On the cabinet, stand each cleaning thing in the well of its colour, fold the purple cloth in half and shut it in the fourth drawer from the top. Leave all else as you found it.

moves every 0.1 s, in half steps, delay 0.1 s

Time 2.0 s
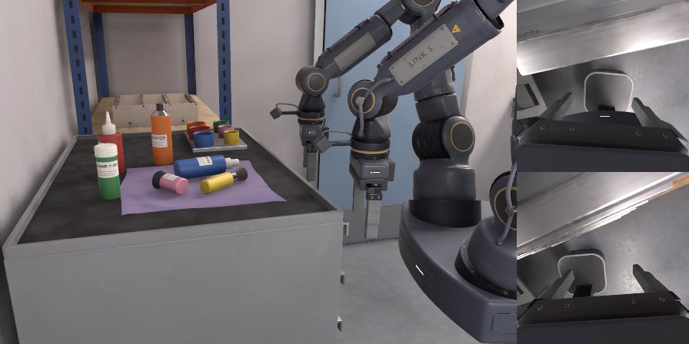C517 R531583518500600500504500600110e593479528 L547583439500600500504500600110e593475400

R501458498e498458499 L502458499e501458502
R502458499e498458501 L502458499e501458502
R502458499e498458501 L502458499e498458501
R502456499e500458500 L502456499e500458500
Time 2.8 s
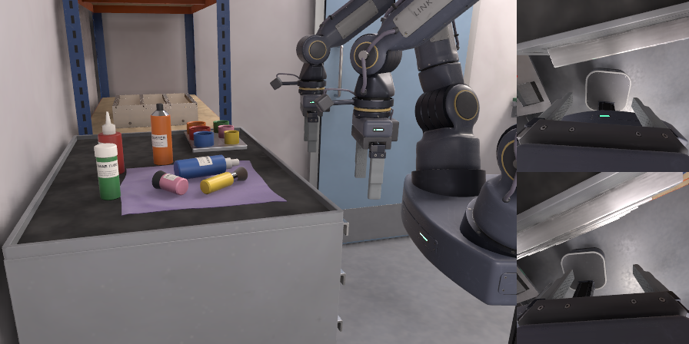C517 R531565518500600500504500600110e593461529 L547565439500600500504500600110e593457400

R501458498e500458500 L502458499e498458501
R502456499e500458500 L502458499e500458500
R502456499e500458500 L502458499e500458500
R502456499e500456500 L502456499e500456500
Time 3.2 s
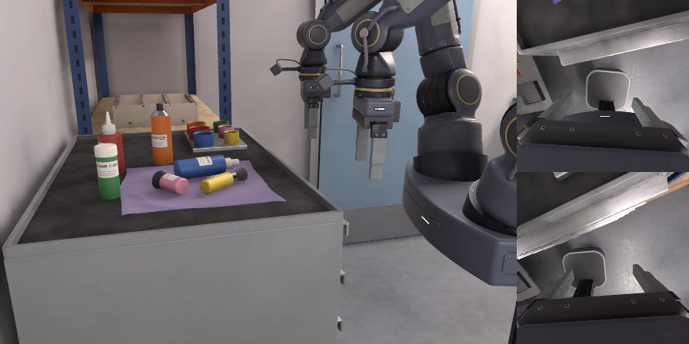C517 R531555518500600500504500600110e593450528 L547555439500600500504500600110e593446400

R502458499e498458501 L502458499e501456502
R502462499e496458499 L502462499e497458505
R502470499e491460496 L502470499e494458510
R502478499e495470497 L502478499e496470507
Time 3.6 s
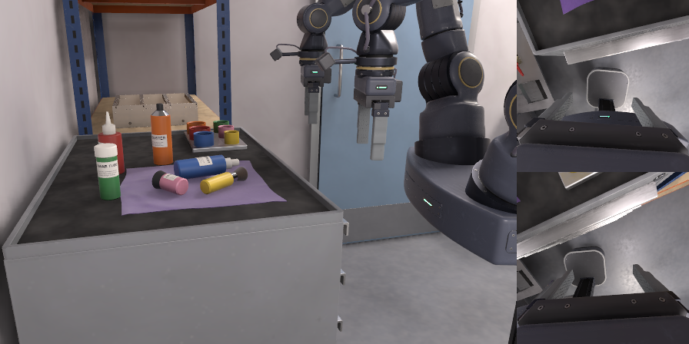C517 R531548518500600500504500600110e593443528 L547548439500600500504500600110e593440401

R502486499e498484499 L502488499e499484502
hold
hold
hold
R502468499 L502466499
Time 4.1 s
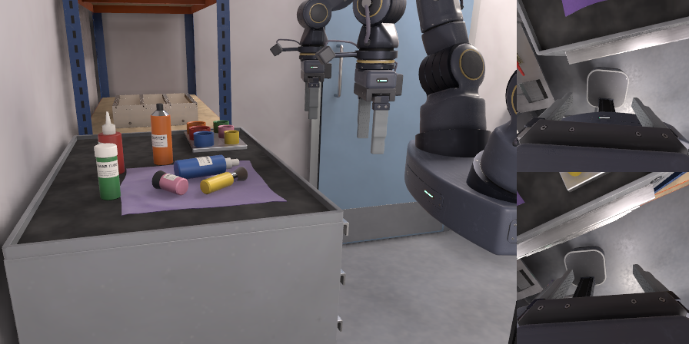C517 R531546518500600500504500600110e592439528 L547546439500600500504500600110e592435402

R502436499 L502434499
R503412497 L504412499
R503408497 L504408499
R502422499 L502422499
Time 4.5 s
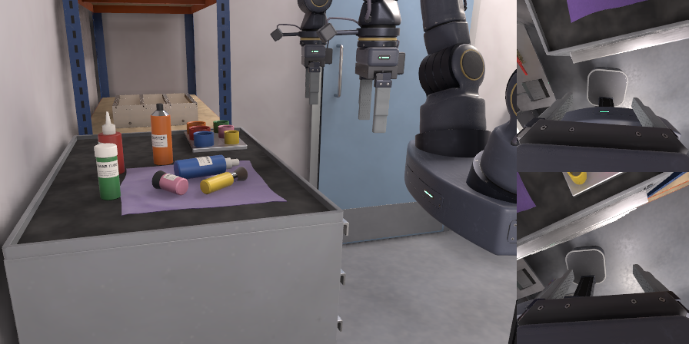C517 R531535518500600500504500600110e599438530 L547535439500600500504500600110e597436394

R502444499 L499442498
R502470499 L502470499
hold
hold
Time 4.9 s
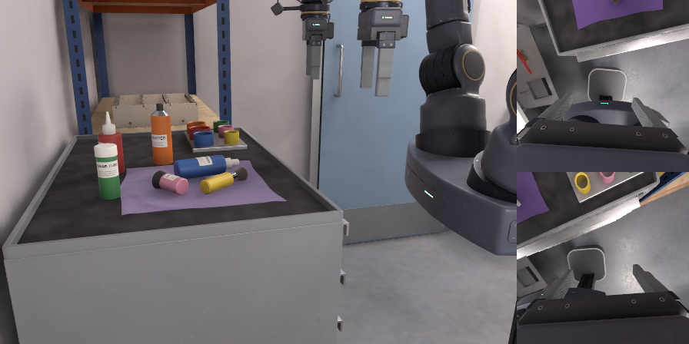C517 R531522518500600500504500600110e604439532 L547522439500600500504500600110e600436388

hold
hold
hold
R504498499 L504498499
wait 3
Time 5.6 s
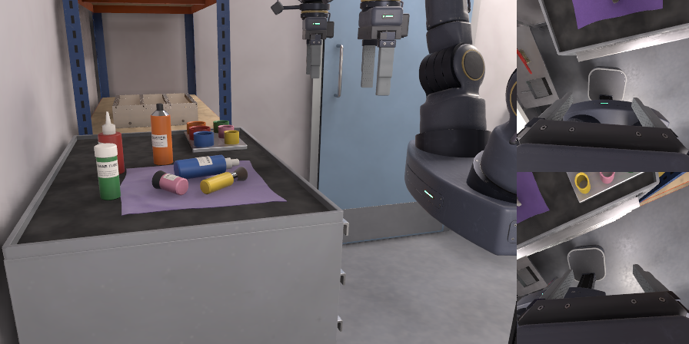C517 R531522518500600500504500600110e604439532 L547522439500600500504500600110e600436388

B501497502
B505489509
B512477518
B518465527
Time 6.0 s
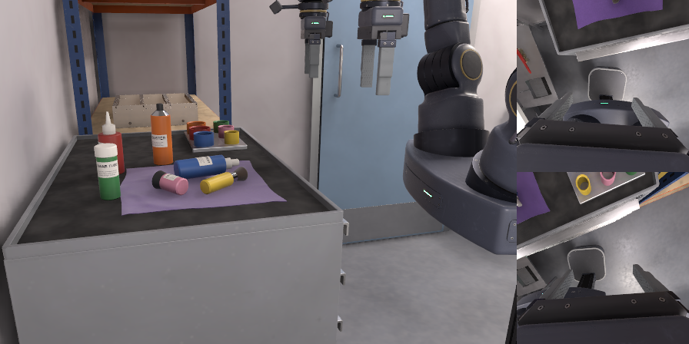C517 R528522520500600500501500600110e600439536 L546522441500600500501500600110e600436392

B523455534
B527449540
B529445543
B529445544
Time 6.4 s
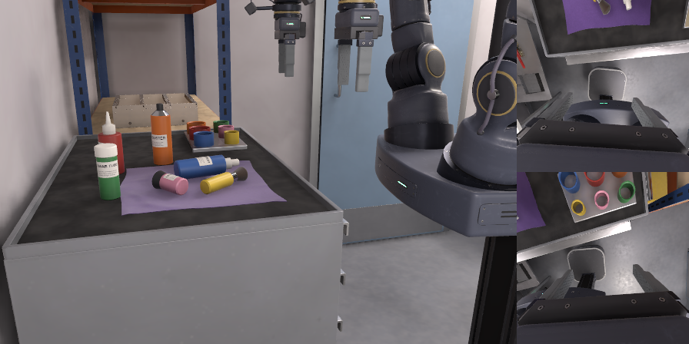C517 R513522529500600500492500600110e586439549 L539522453500600500492500600110e598436406

B529445544
B527450540
B523456535
B518465527
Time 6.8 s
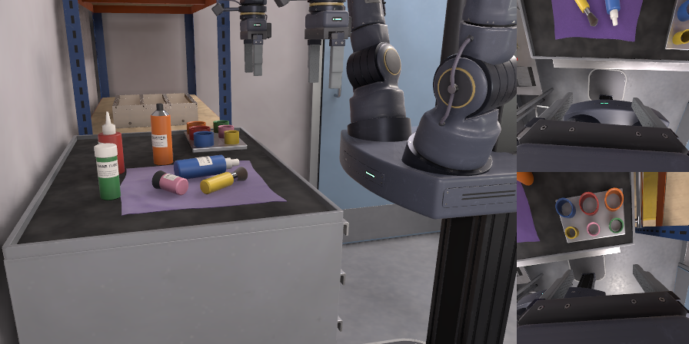C517 R491522539500600500478500598110e558439570 L527522466500600500478500598110e591436430

B511477518
B505489509
hold
hold
